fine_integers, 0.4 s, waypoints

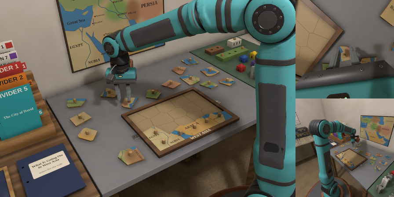R 471 439 57, -1 0 -100, 20 98 -1, 28. Camera -534 419 702, 83 -6 -55, -11 -99 -6
47083,43864,5711,-3134,-31190,71,2845

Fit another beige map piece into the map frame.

58226,49565,4968,-7731,-30480,6,2845
